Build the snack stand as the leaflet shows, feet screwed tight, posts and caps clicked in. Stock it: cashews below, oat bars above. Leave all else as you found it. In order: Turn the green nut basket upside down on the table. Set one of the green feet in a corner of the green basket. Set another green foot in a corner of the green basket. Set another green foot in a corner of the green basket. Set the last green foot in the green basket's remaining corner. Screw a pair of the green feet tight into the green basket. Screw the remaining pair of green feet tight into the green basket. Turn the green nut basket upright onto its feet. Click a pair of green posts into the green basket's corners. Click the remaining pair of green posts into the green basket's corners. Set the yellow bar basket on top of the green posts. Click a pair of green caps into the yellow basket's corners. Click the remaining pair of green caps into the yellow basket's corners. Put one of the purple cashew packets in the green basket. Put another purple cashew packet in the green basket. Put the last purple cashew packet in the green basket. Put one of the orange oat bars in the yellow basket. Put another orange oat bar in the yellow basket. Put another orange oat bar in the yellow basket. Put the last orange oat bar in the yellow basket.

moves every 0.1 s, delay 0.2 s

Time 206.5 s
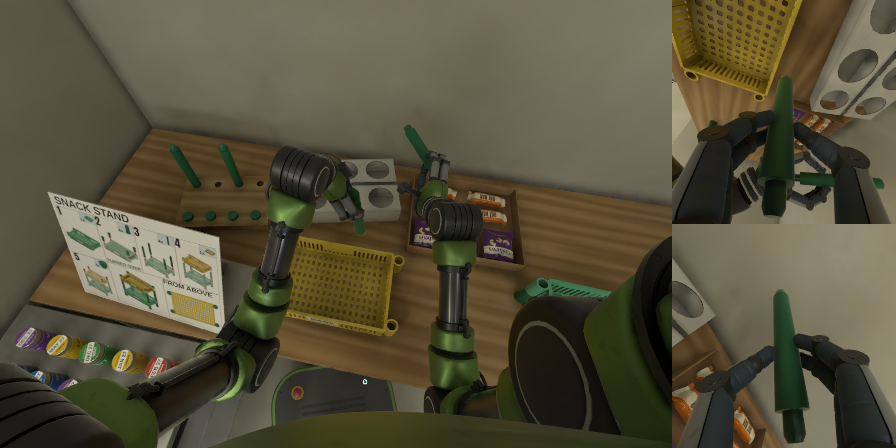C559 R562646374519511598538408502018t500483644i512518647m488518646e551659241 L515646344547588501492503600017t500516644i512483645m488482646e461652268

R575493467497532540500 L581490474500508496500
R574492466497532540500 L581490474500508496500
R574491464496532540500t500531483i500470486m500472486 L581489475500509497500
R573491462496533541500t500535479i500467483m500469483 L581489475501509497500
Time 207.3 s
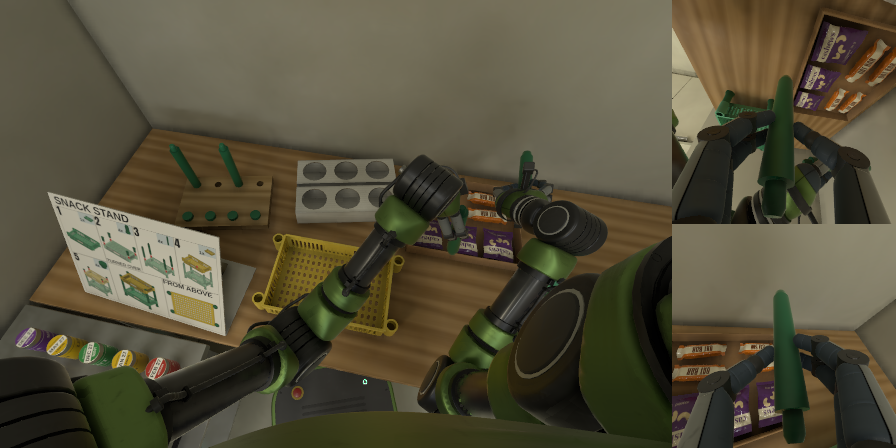C559 R611643353551554566586469459017t500484644i512518646m488518646e556659257 L568640329551586492512502599017t500516644i512483645m488482646e486642270

R570489454494536541500 L581489475500508497500
R569488453494537541500 L580489475501508497500
R568487452494538540500 L575492476501508497500
R567487452494539539500 L564498479501507497500
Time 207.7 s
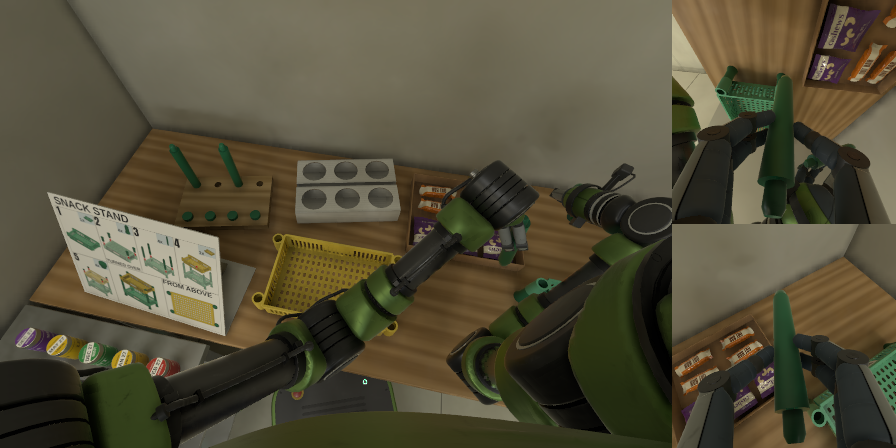C559 R634641339541580543570502429017t500484644i512518646m488518646e575655267 L595637321553584487521502598017t500516644i512483645m488482646e500631271

R566487453494540538500 L546506484500505497500
R566487453494541536500 L526513491
R567487454494543534500 L510515496
R569488454494544532500
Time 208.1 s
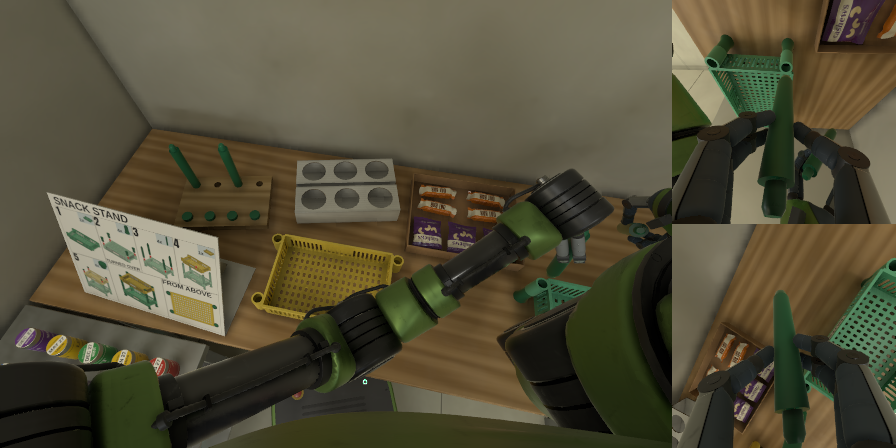C559 R656638324516596524528519406017t500484644i512518646m488518646e597646270 L615637315554583483529501596017t500516644i512483645m488482646e508623270

R571490455494546529500 L499505499
R573493456494547525500
R569498460494544520500
R560505467495539514500
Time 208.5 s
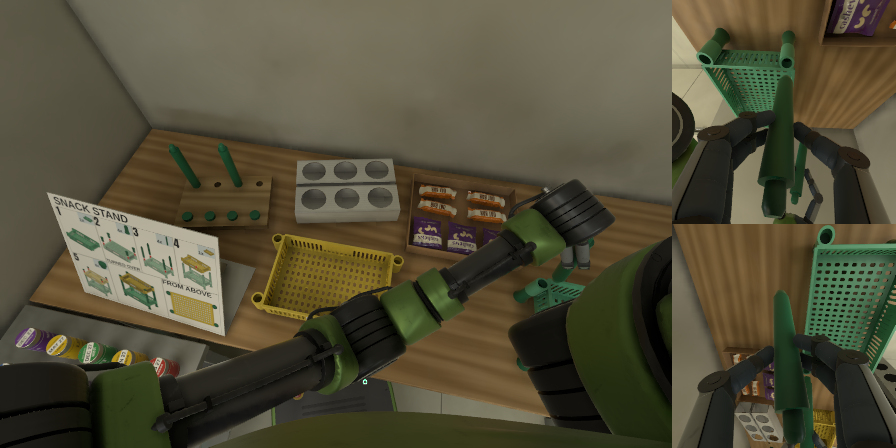C559 R678635309490598515475512404017t500484644i512518646m488518646e615633267 L616640314555582483529500596017t500516644i512483645m488482646e508624270

R543512477496529508500
R524518487
R510517494
Rt500535479i500466482m500468482
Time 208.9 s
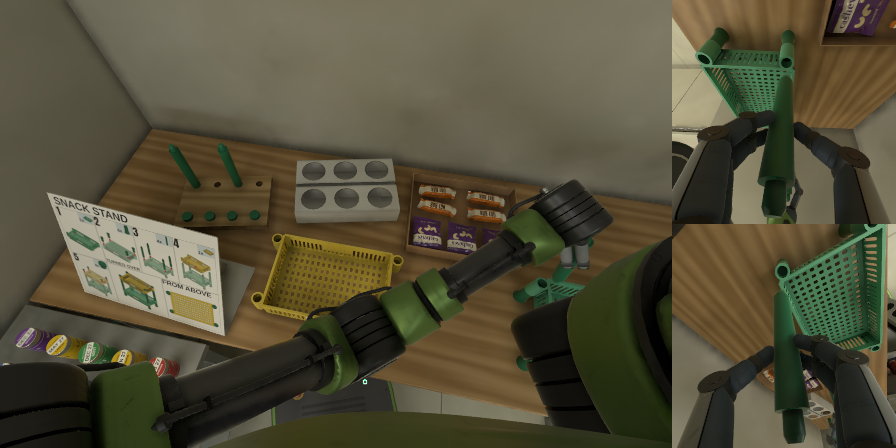C559 R696636300479596517438500422017t500484644i512518646m488518646e622626264 L616641315555582483529500596017t500516644i512483645m488482646e507624270

R500505499500501499500t500531484i500470485m500472485
Rt500527488i500473488m500475488
R499500499t500527487
hold
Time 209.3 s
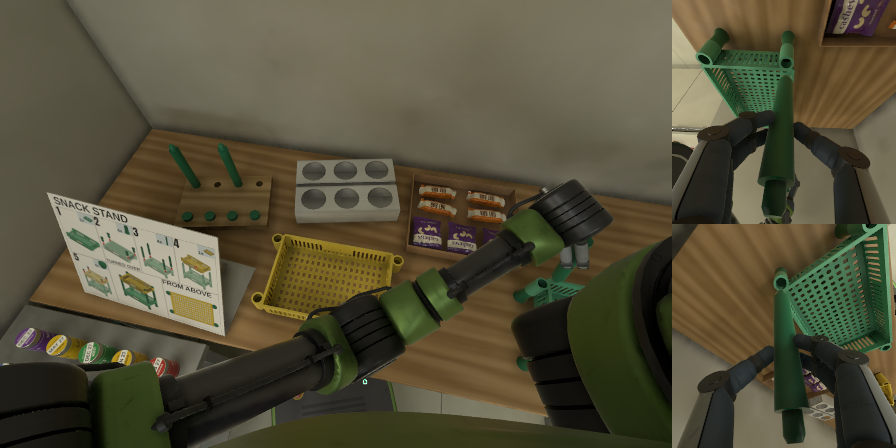C559 R698640299480597517435499424018t500483644i512518646m488518646e622627264 L616641315555582483529500596017t500516644i512483645m488482646e508624270

hold
hold
R498499499 L498499499
R497498499 L497499498
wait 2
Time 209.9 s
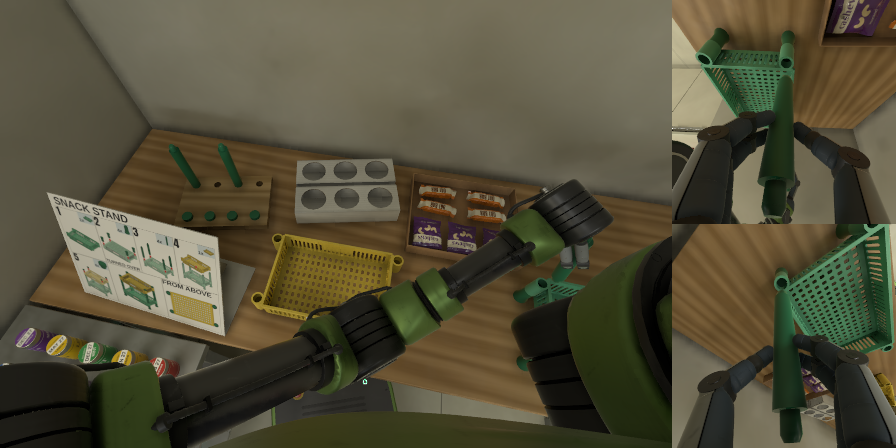C559 R698640299480597517434500424018t500483645i512518646m488517646e621627264 L616641315555582483529500596017t500516644i512483645m488482646e508624270

R498499499
hold
hold
R500503498499500500500 L498502499500500501500
R501508497498500499500 L498506500500500502500
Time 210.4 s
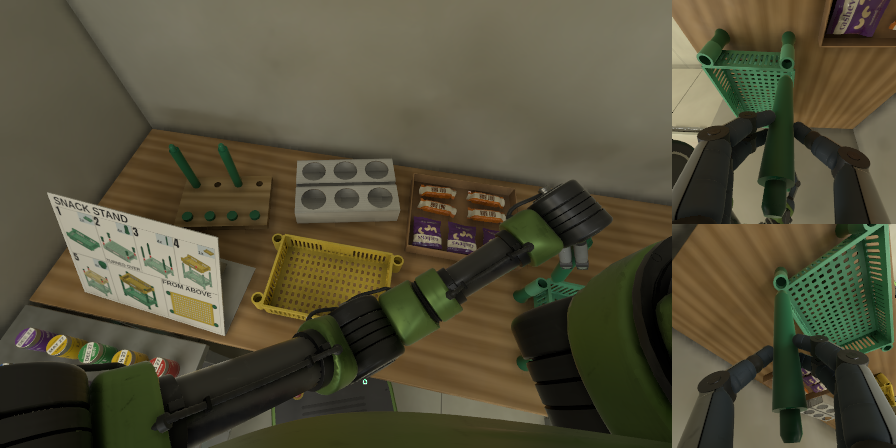C559 R697640299480597517434500424018t500483645i512518646m488517646e621627264 L616641315555582483529500596017t500516644i512483645m488482646e507624270

R502512497497500499500 L498511500500501503500
R502515497497500498500 L498513501500501503500t500466481i500534480m500534480
R503515497497500498500 L498513501500501503500
R502514497497500498500 L498512500500500503500
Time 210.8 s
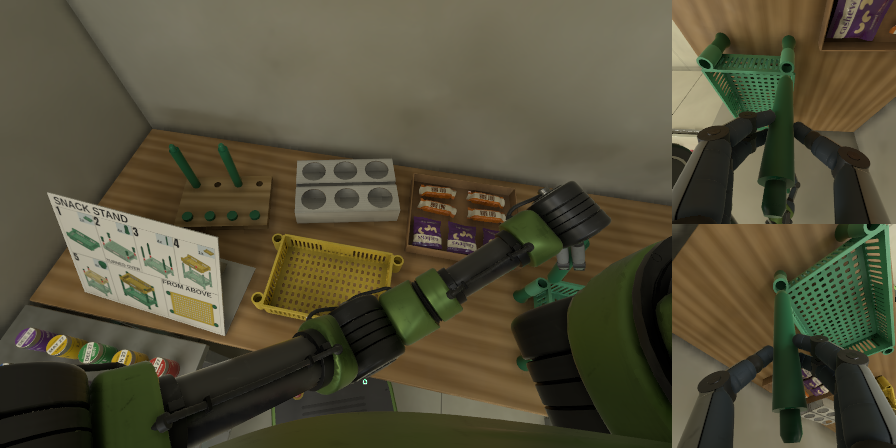C559 R698644299481597514434498424018t500483645i512518646m488517646e621628264 L615644315552583483530501595017t500516644i512483645m488482645e508624270

R502511497 L499510500
R500508498 L499509499
R499506499 L498506499
R497504500 L497504499
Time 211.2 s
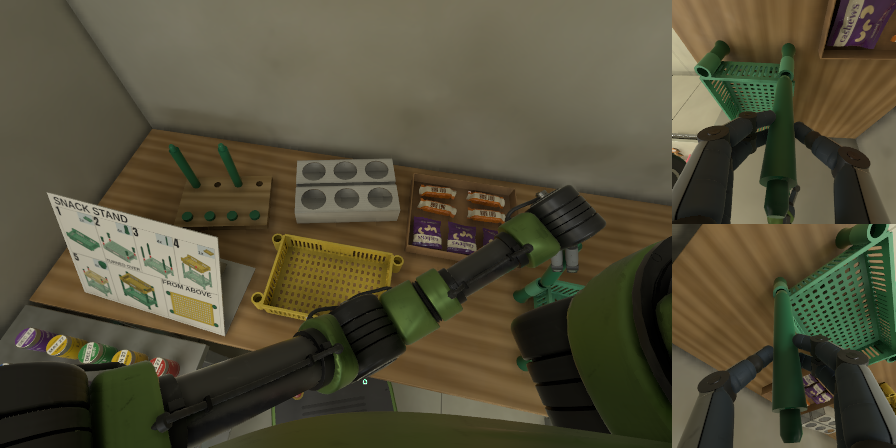C559 R699648298483598512434497425018t500483645i512518646m488517646e620629264 L615647315550585482530502595017t500516644i512483645m488482645e508624270

R497503501 L496503500
R497503501 L496503500
R499502499502501502500 L499503499501500502500
R502502496504500504500 L503502497501500505500
